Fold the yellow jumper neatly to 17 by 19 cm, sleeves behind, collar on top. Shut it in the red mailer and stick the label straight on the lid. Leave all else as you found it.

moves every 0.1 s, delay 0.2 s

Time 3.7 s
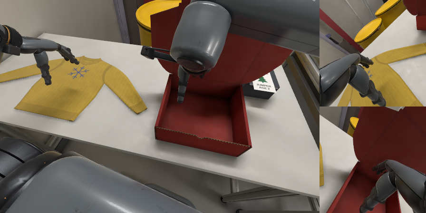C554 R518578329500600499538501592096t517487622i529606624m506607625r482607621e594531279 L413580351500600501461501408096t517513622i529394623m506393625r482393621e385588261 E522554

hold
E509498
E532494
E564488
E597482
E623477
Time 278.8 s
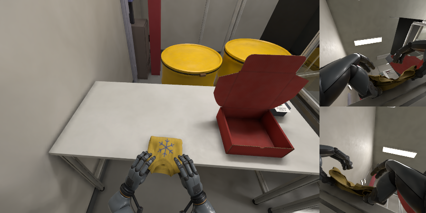C546 R518658316454508589497400507056t517511624i527583625m506586624r484581621e564623211 L488658320563508577495600494057t517490623i527417624m506415624r484418621e411619236 E507546

R500496502498500499500t500502500i500498500r500498500 L500496502498500501500t500493500i500504500m500502500r500504500e493497500
R499496503498500499500t500506500i500496500m500498500r500497500 L500497502498500501500t500499500i500501500m500501500r500501500
R499497503497500499500t499500500i500499500m500500501r500499500 L501497503498500502500i500501500m500503500
R500498502497500499500t500504500i500497500m500498500r500496500 L501497503498500502500m500502500
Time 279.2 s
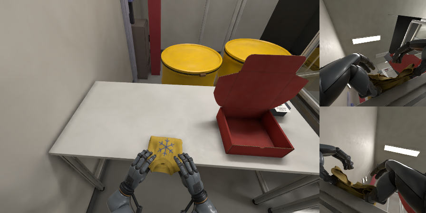C546 R518656317454512588494401511054t517512624i527582625m506584624r484581621e564622209 L488657320562512577493599491051t517485623i527420624m506417624r485421621e409618235 E507546

R501497502498500499500t500498500i500501500m500497500r500501500 L500497503498500502500t500501500m500502500
R500498503498500499500t500499500i500500501 L500498503498500501500
R500498504498500499500i500501500 L501498503498500501500t500499500
hold
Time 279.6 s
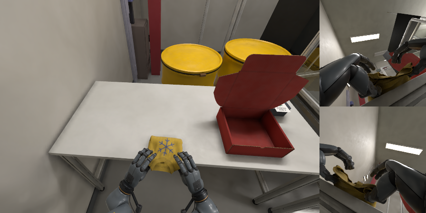C546 R518655318455516588493401514049t517515624i527580625m506581625r485578621e565622207 L488656322562516577490599488051t517487623i527420624m506419624r484420621e408617235 E507546

hold
hold
hold
hold
hold
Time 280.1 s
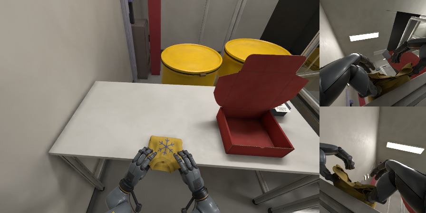C546 R518655319455518587492402516050t517514624i527580625m506580625r484580621e565622207 L488655322562517577489598486051t517487623i527420624m506420624r484420621e407616234 E507546

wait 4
R500500501t500501500i500499500r500497500 L500501501r500503500
R500501503t500506500i500497500m500498500r500495500 L500501502t500494500i500503500m500501500r500505500
R500502503500500499500t500502500i500498500r500498500 L500502503499500501500t500498500i500502500m500502500r500502500
R500502503t500502500m500499500r500496500 L500502503t500495500i500505500m500505500r500504500
R501502502t500508499i500495500m500497500r500496500 L500501502i500505500m500505500
R501502502499500500500t500504500m500495500 L500502502t500496500m500505500r500505500
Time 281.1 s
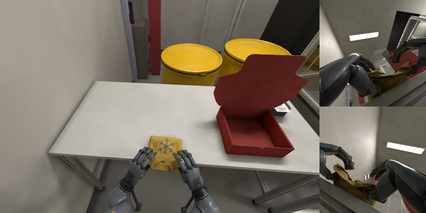C546 R517656320455518587491402516045t517516624i526578625m506579625r485576621e565622208 L488656323562518576489598485045t517484623i526422625m506422624r485423621e408617235 E507546

R500502501t500504500i500495500m500495500 L500502501t499496500i500504500m500505500
R500502500t500503500i500495500m500495500r500497500 L500502500500500501500i500504500m500505500r500504500
R500502500i500496500m500495500 L500502500t500496500i500504500m500504500r500503500
R500503500t500504499m500499499r500495500 L500502500t500496500i500504500m500505500r500504500
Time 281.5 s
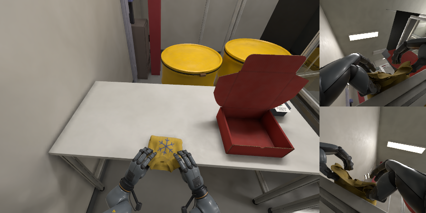C546 R518657321455519587491402517035t517521624i526572625m506574625r485572621e565622209 L488657324562519576488598485035t517479624i526428624m506428624r485428621e408617235 E507546

R500503500t500511498i500494499m500497499r500495500 L500502500499500500500t500496500i500504500r500503500
R501503499499500499500t500503500i500495500m500496500 L499503500t500496500i500504500m500505500r500505500
R501503499t500502501m500496501r500497500 L499503499t500496500i500504500
R501503499t500500501i500497500m500496500r500496500 L500503499t500496500i500504500m500504500r500505500
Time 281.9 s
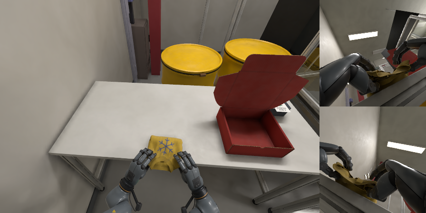C546 R518658320455519587491402517022t517529622i525566624m506570624r486566621e565622209 L488658324562520576488598484026t517475624i525433624m506433625r486433621e408617235 E507546

R500503500t500502500i500497500m500495500 L500503499t500496500i500504500
R500503500t500504500i500495500m500495500r500496500 L500503500t500496500i500504500m500504500r500504500
R500502499t500504500m500496500 L500503500t500495500i500504500
R500502499t500504500i500495500m500495500r500496500 L500503499t500495500i500505500m500505500r500504500
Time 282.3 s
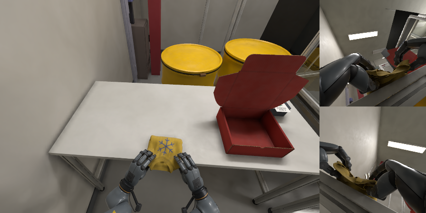C546 R518659320455520587491402517017t517530623i525563625m506564624r486562621e565622210 L488659323562520576488598485017t517471624i525437625m506437625r486438621e409617236 E507546

R500502499t500504500m500495500 L499502499499500501500t500495500
R500502500t500503499m500499500r500495500 L499502500t500494498i500503499m500502499r501506500
Rt501512497i499494498m500497499r500495500 Lt501486496i499507498m500504499r501506500
R500501500499500500500t502519493i499489496m500495497r500495500 L500501500t502479493i499511496m500506498
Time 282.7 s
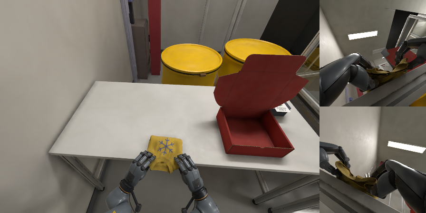C546 R518660320455520587491402517009t517533624i525558625m506559625r486558621e565623210 L488660323561521576487598484008t517466624i525441625m506441625r486442621e409617236 E507546

Rt502520493i499489496 Lt502480493i499511496m500506498
Ri499489496m500495498 Lr500502500
Li499511496m500506498
Rr500499500
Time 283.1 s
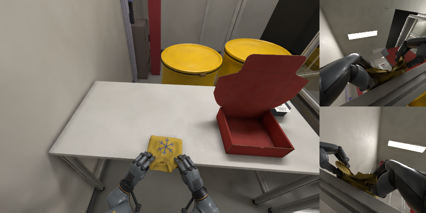C546 R518661320455521587491402518003t517538622i524557624m506558624r487553621e565622210 L488661323561521576487598484004t517463623i524443624m506442624r487447621e409617236 E507546

hold
Ri499488496 Lt502481493m500507497r500501499
Rt502517493m500494498 Li499512496
hold
Rt502518493r500499500 Lr500501500
Lt502480492
Ri499488495
hold
R501497500 L500497500
R501494501500500499500 L500494501
R501493502499500499500 L500492501499500501500
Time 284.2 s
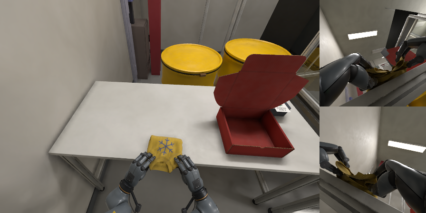C546 R518660320455521587491402518002t517538623i524556625m506558624r487552621e565622209 L488661323561521576487598484004t517463623i524443625m506443625r487448621e409617235 E507546

R500491502 L500491502
R500490501499500500500 L500490502
R501489502499500499500 L499489502499500501500
R501487502499501499500 L499487502
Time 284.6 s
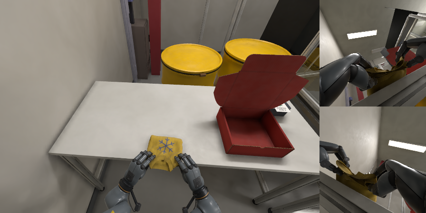C546 R518657321455522587490402519002t517538623i524556625m506558624r487552621e566622207 L488657324561522576486598483004t517463623i524443625m506443625r487449621e407616234 E507546

R501486502 L500486502499500501500
R500486502499500500500 L500485503
R500485503498500499500 L500485503499500501500
R501483503498500499500 L500484503498500501500
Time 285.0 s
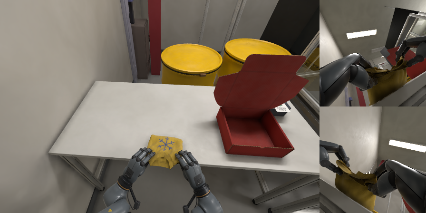C546 R519652322456524587489403521002t517538623i524556624m506558624r487552621e566621205 L488652325561524576485597481004t517463623i524443625m506443625r487449621e404614232 E507546

R501482503499500499500 L499482503
R501482503499500499500 L500481502499499501500
R501481503 L500481503
R500481502499500500500 L500481503499500501500
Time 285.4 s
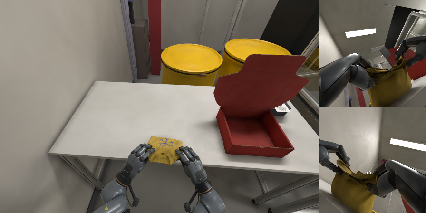C546 R519645323456526586487404523002t517538623i524556624m506558624r487552621e567619202 L488645326560527575483596479004t517463623i524443625m506443625r487449621e402612229 E507546

R500480502 L500480503
R500479503 L500480503
R500479503500500499500 L500480503e495495497
R500479503 L500479503
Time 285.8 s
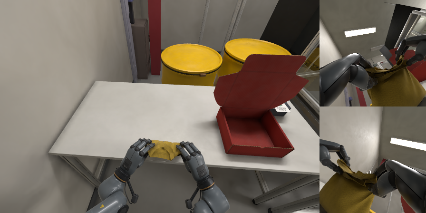C546 R519636324456528585487404525002t517538623i524556624m506558624r487552621e568618199 L488636327560528575482596478003t517463623i524443625m506443624r487449621e401611226 E507546

R501479503499500500500 L500479503500500501500
R501480503 L500479503499500501500
R500480502 L500479502
R500480502 L500480502
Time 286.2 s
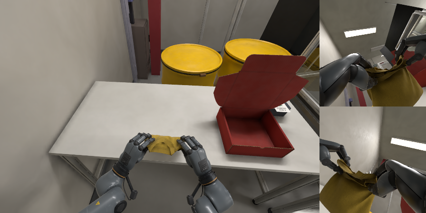C546 R519628326456529585487404526002t517538623i524556624m506558624r487552621e569617198 L488628329559529575481596478003t517463623i524443625m506443625r487449621e400609224 E507546

R500480503 L500481502
R500480503499500499500 L500481503
R501481502 L500481503m500507497
R501483502 L500482502500500501500
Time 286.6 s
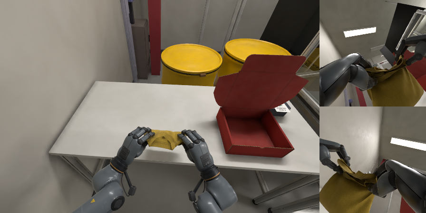C546 R519619327456529585486404526002t517538623i524556624m506558624r487552621e569617198 L488619330560530575481595477003t517463623i524443625m506443625r487449621e400609222 E507546

R500484502 L500483502
R500485501 L500485502r500501500
R500486501 L500487502
R500488501 L500488501499500500500
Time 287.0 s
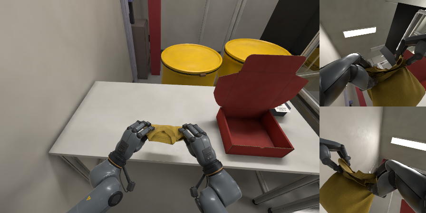C546 R519612328457530585486405527002t517538623i524556624m506558624r487552621e570617198 L488612331559530575481595477003t517463623i524443625m506443625r487449621e401609220 E507546

R500490501 L500490501
L500494500
R500498500
hold
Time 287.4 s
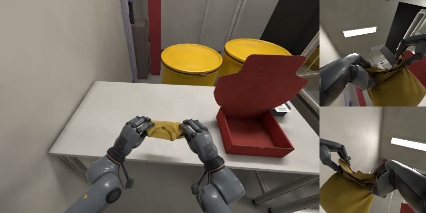C546 R519607328457530585486405527002t517538623i524556624m506558624r487552621e570617199 L488607332559531574481595476003t516463623i524443625m506443625r487449621e403610219 E507546

hold
hold
hold
hold
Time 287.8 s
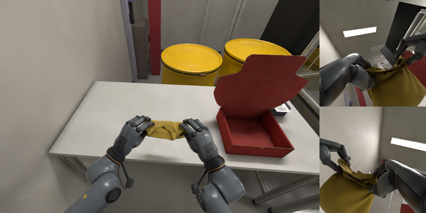C546 R519607328457530585486405527002t517538623i524556624m506558624r487552621e570617198 L488607331559531574481595476003t516463623i524443625m506443625r487449621e403610219 E507546

hold
R500500500499500500500
hold
hold
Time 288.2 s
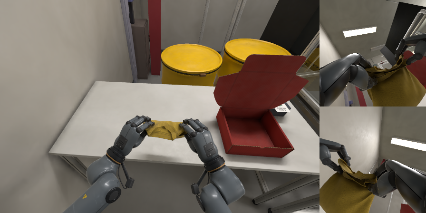C546 R519607328457530585486405527002t517538623i524556624m506558624r487552621e570617198 L488607331559531574481595476003t516463623i524443625m506443625r487449621e403609219 E507546

hold
hold
hold
hold
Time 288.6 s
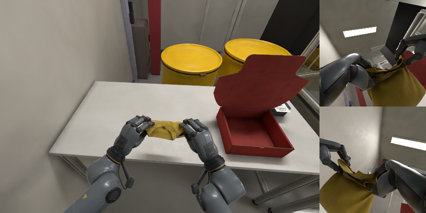C546 R519607328457531585486405528002t517538623i524556624m506558624r487552621e570617198 L488607331559531574481595476003t516463623i524443625m506443625r487449621e403609219 E507546

B500500498
B500500493
B500500485
B500500477
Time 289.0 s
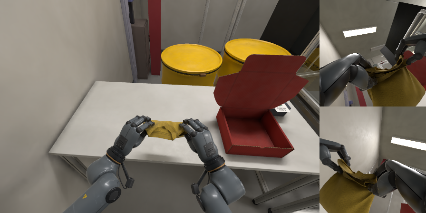C546 R519607328457531585486405528002t517538623i524556624m506558624r487552621e570617198 L488607331559531574481595476003t516463623i524443625m506443625r487449621e403609219 E507546

R501500500 L501500500 B500500469
B500500463
R501500500 B500500456
L501499500 B500500450
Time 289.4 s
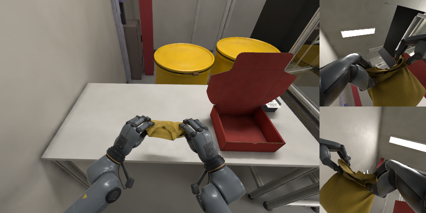C546 R519607328457531585486405528002t517538623i524556624m506558624r487552621e570617197 L488607331559531574481595476003t516463623i524443625m506443625r487449621e403610220 E507546

B500500443
B500500438
B500500433
R501500499 B500500429
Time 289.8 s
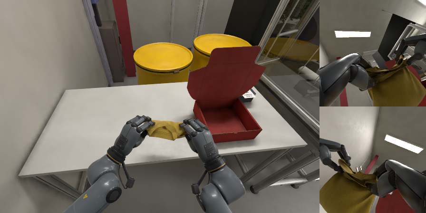C546 R520607328457531585486405528002t516538623i524556624m506558624r487552621e570617197 L489607332559531574481595476003t516463623i524443625m506443625r487449621e403610221 E507546

B500500425
R501499500 B500500421
R501499500500501500500 B500500418
B500500417
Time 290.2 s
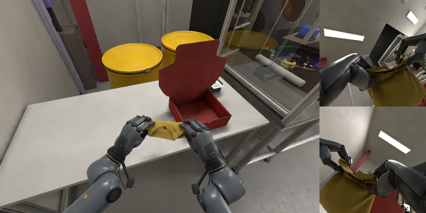C546 R520607328457531585486405528002t516538623i524556624m506558624r487552621e570617196 L489607332559531574481595476003t516463623i524443625m506443625r487449621e403610222 E507546

L500500500 B500500415
B500500414
B500500414
R500500500 B500500415
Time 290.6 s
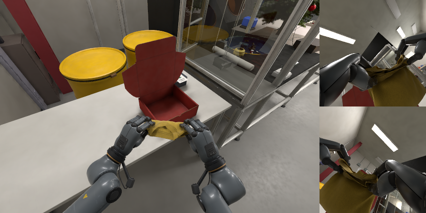C546 R520607328457531585486405528002t516538623i524556624m506558624r487552621e569617196 L489607332559531574481595476003t517463623i524443625m506443625r487449621e403610222 E507546

B500500417
B500500419
B500500423
B500500426
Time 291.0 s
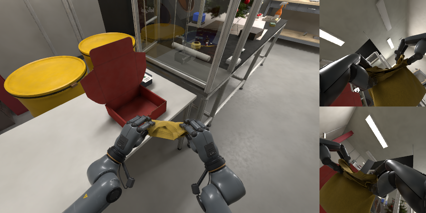C546 R520607328457531585486405528002t516538622i524556624m506558624r487552621e569617196 L489607332559531574481595476003t517463623i524443625m506443625r487449621e403610222 E507546

B500500431
B500500435
B500500441
B500500447
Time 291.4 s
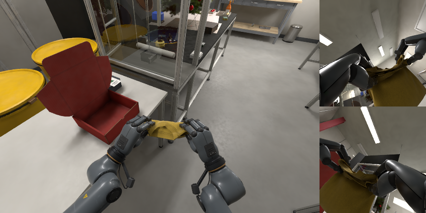C546 R520607328457531585486405528002t516538622i524556624m506558624r487552621e569617196 L489607332559531574481595476003t517463623i524443625m506443625r487449621e403610221 E507546

R499500500 B500500453
B500500459
L499500500 B500500466
B500500474
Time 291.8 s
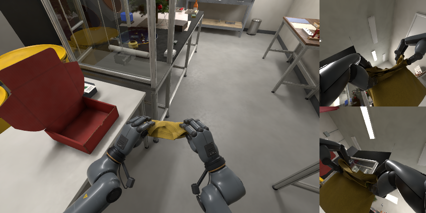C546 R520607328457531585486405528002t515538622i524556624m506558624r487552621e569617197 L489607332559531574481595476003t517463623i524443625m506443625r487449621e403610220 E507546

B500500482
R499500500 L499500499 B500500490
B501500496
B506500500
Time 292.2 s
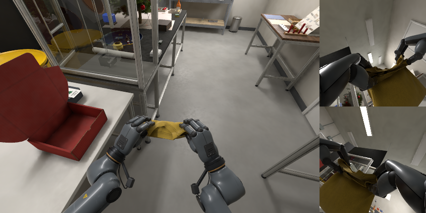C546 R520607328457531585486405528002t515538622i524556624m506558624r487552621e569617198 L488607332559531574481595476003t517463623i524443625m506443625r487449621e403610219 E507546

R500500500500499500500 B515500501
B525500501
B534500500
B542500500
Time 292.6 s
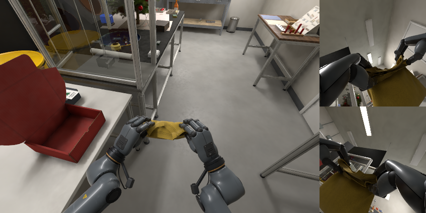C545 R520607329457531585486405527002t515538622i524556624m506558624r487552621e571617202 L488607332559531574481595476003t517463623i524443625m506443625r487449621e403610222 E507546

R500500502 B549500500
B556500500
L500500501 B562500500
B565500500
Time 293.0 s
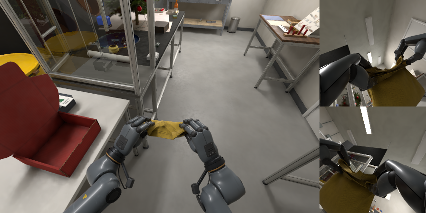C546 R519607328457531585486405527002t515538622i524556624m506558624r487552621e571617202 L488607332559531574481595476003t517463623i524443625m506443625r487449621e403610223 E507546

B568500500
B570500500
B570500500
B568500500
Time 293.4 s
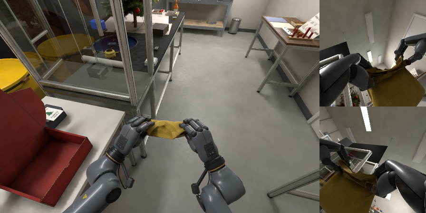C546 R519607328457531585486405528002t515538622i524556624m506558624r487552621e571617202 L488607331559531574481595476003t517463623i524443625m506443625r487449621e403610223 E507546

B565500499
B562500499
B557500500
B550500500
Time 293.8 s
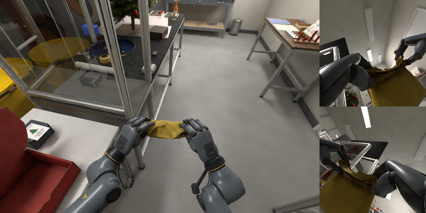C546 R519607328456531584486405528002t515538622i524556624m506558624r487552621e571617201 L488607331559531574481595476003t517463623i524443625m506443625r487449621e403610222 E507546

B542500500
B534500500
B525500500
B515500500
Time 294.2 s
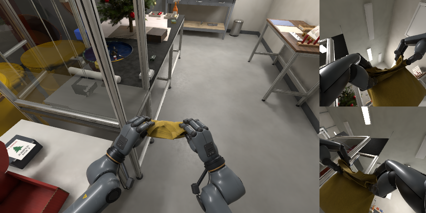C546 R519607328456531584486405528002t515538622i524556624m506558624r487552621e570617199 L488607331559531574481595475003t517463623i524443625m506443625r487449621e403610220 E507546

B507500500
B501500504
B499500510
B499500518
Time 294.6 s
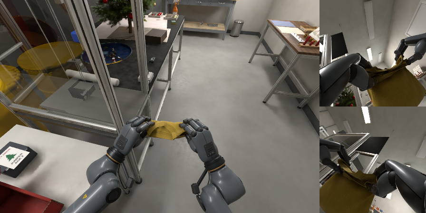C546 R519607328456531584486405528002t515538622i524556624m506558624r487552621e570617198 L488607331559531574481595476003t517463623i524443625m506443625r487449621e403610218 E507546

B500500526
R499500501 L499500501 B500500533
B500500540
B500500546
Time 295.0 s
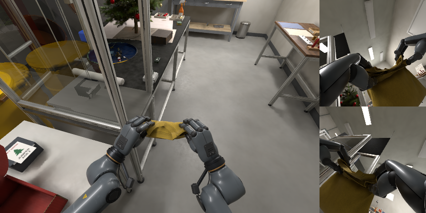C546 R519607328456531585486405528002t515538622i524556624m506558624r487552621e570617200 L488607331559531574481595476003t517463623i524443625m506443625r487449621e403610217 E507546

B500500552
R500500500 L499500500 B500500557
B500500562
B500500567
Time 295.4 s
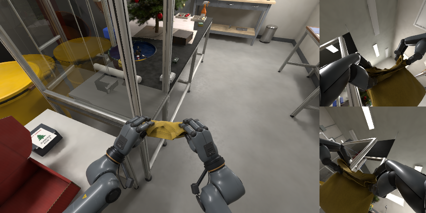C546 R519607328457531585486405528002t515538622i524556624m506558624r487552621e571617200 L488607331559531574481595476003t516463623i524443625m506443625r487449621e403609217 E507546

R499500500 B500500572
B500500576
B500500579
B500500581
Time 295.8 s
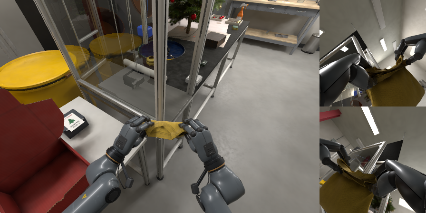C546 R519607328456531585486405528002t516538622i524556624m506558624r487552621e570617201 L488607332559531574481595476003t516463623i524443625m506443625r487449621e403609216 E507546

B500500583
B500500585
B500500586
B500500586
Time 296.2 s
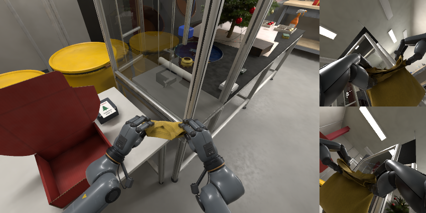C546 R519607328457531585486405528002t516538622i524556624m506558624r487552621e571617201 L488607331559531574481595476003t516463623i524443625m506443625r487449621e403609216 E507546

B500500585
B500500585
B500500582
B500500579
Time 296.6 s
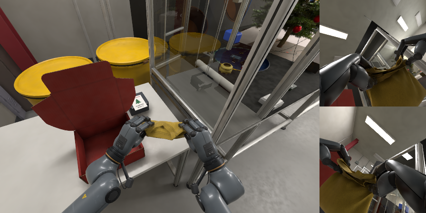C546 R519607328457531585486405528002t516538623i524556624m506558624r487552621e571617201 L488607331559531574481595476003t516463623i524443625m506443625r487449621e403609216 E507546

B500500576
B500500573
B500500569
B500500564
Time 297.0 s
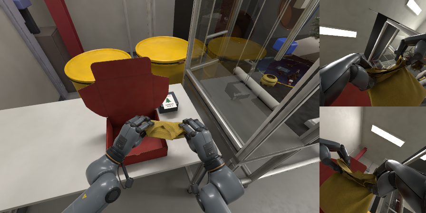C546 R519607328457531585486405528002t516538623i524556624m506558624r487552621e570617201 L488607331559531574481595476003t516463623i524443625m506443625r487449621e403609216 E507546

B500500557
B500500552
B500500546
B500500540
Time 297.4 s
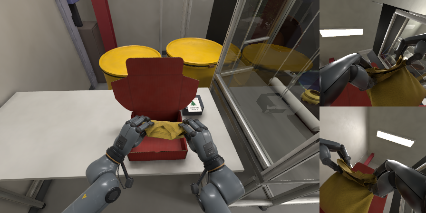C546 R519607328457531585486405528002t516538623i524556624m506558624r487552621e570617200 L488607331559531574481595476003t516463623i524443625m506443625r487449621e403609217 E507546

R501500500 L501500500 B500500532
B500500525
B500500518
B500500511
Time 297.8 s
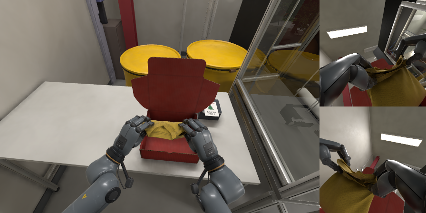C546 R519607328457531585486405528002t516538623i524556624m506558624r487552621e570617199 L488607332559531574481595476003t516463623i524443625m506443625r487449621e403609218 E507546

R501500499
hold
hold
hold
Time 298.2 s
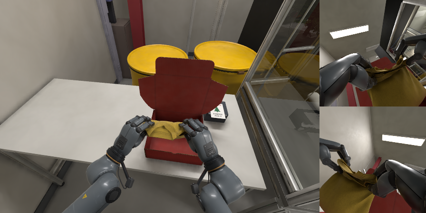C546 R519607328457531585486405528002t516538623i524556624m506558624r487552621e570617198 L488607332559531574481595476003t516463623i524443625m506443625r487449621e403609219 E507546

hold
hold
hold
hold
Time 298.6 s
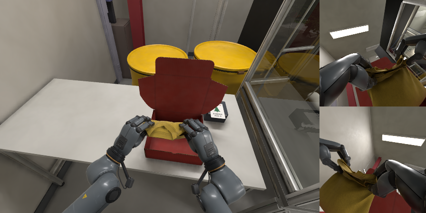C546 R519607328457531585486405528002t516538623i524556624m506558624r487552621e570617198 L488607332559531574481595476003t516463623i524443625m506443625r487449621e403609219 E507546

hold
hold
hold
hold
hold
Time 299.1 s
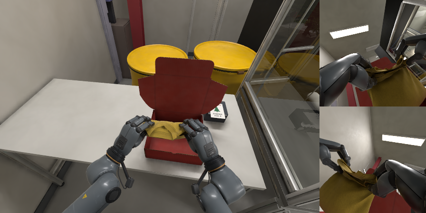C546 R519607328457531585486405528002t516538623i524556624m506558624r487552621e570617198 L488607332559531574481595476003t516463623i524443625m506443625r487449621e403609219 E507546

R502500503 L502500503
R505500506499500499500 L505500507499500501500
R507500509498501499500 L507500509498501501500
R509499510498501499500 L508499510498501502500
R509499510498501499500 L509500512498501502500
